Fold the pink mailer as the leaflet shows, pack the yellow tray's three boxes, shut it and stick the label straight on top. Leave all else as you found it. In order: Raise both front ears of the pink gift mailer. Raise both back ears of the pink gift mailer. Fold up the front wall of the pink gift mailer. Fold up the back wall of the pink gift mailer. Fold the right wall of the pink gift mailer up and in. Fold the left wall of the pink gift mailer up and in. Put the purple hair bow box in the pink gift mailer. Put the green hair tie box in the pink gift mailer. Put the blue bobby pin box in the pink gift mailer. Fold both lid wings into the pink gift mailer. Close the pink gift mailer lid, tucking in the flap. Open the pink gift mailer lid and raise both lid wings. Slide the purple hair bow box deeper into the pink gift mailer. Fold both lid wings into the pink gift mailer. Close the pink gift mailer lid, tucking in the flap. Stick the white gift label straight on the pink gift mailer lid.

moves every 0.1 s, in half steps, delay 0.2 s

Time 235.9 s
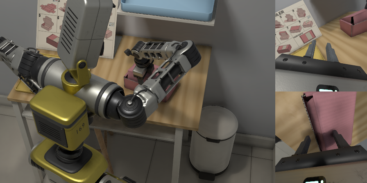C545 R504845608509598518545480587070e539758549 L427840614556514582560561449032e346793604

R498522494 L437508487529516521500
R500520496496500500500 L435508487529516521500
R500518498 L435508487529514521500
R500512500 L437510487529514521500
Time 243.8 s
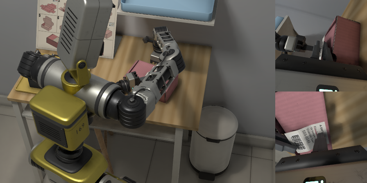C545 R520848628501600501546499589000e528774559 L514843610593499536501600500010e397821610

L483498467
L472492447e486508495
R500512498 L466486443e482506495
R500490496 L459476474e468494503
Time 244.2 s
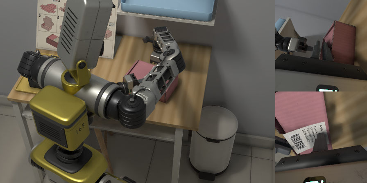C545 R520848628501600501546499589000e528774559 L510842603593499536501600500010e395823609

R496472490 L454464508e457476516
R483474467 L453458526
R472496447e541466470 L455460524500500500500
R480524459e525490481 L465466522
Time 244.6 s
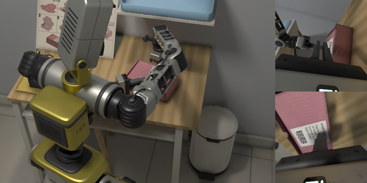C545 R518845625501600500546499589000e532770556 L500835601593500536500600500010e386819611

R491538484e504512498 L473476515
R498530498 L486488509
R500510500 L496496504500500500540
R498490498 L502502504500500500540
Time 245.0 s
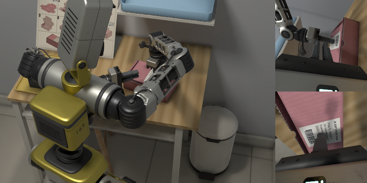C545 R516849619501600501546499589000e535769554 L494829604593500536500600500010e379814613

R496468490 L500502502500500500540
R483470467 L500498498500500500511
R472496447
R480526461e513494487
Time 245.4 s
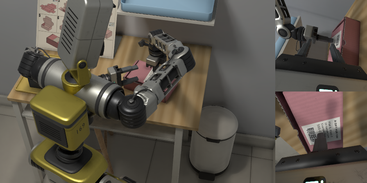C545 R514844616501600500546499589000e537765552 L494830605593500537500600500060e379814613

R493538486
R498528498
R500508500
R500488500 L500502502
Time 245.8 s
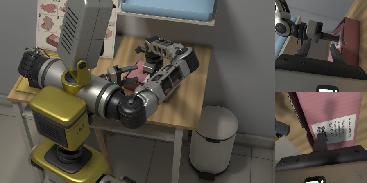C545 R511849611501600501546499589000e539766551 L494829604593500537500600500060e379814613

R502464502498500502540
R512436507500500500540
R522426511500500500540
R527426515500500500540e502464490
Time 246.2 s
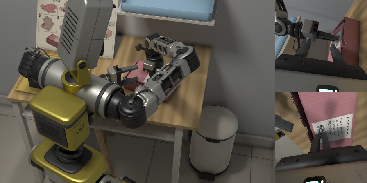C545 R512844611500600500546500589024e539764550 L494830605593500537500600500060e379814613

R527432515e500468492
R522444511e500474492
R516460507
R508478504
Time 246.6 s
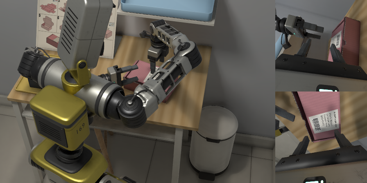C545 R518827614500600500546500589079e540756548 L494830605593500537500600500060e379814613

hold
hold
hold
L482480505500500500520
L462462512
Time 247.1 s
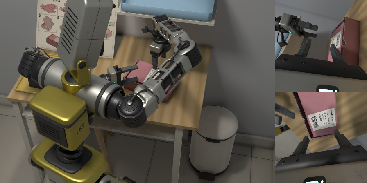C545 R519824615500600500546500589079e540755547 L494830605593500537500600500060e379814613

R500500500 L455454514
L458456512
L466464509
L474474507
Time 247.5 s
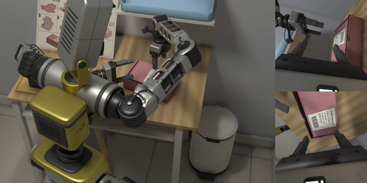C545 R519824615501600500546500589079e540755547 L488823606593500537500600500080e371809614

L486486505
hold
hold
hold
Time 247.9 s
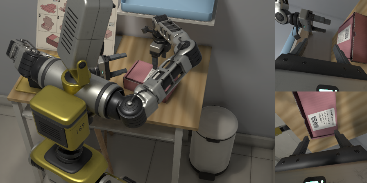C545 R519824615501600500546500589079e540755547 L482817608593500537500600500080e365803614

L500500500
hold
hold
hold
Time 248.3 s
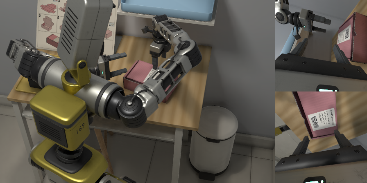C545 R519824615501600500546500589079e540755547 L482817608593500537500600500080e365803614

hold
hold
hold
hold
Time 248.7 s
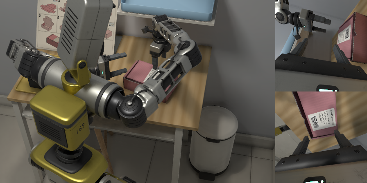C545 R519824615501600500546500589079e540755547 L482817608593500537500600500080e365803614

done
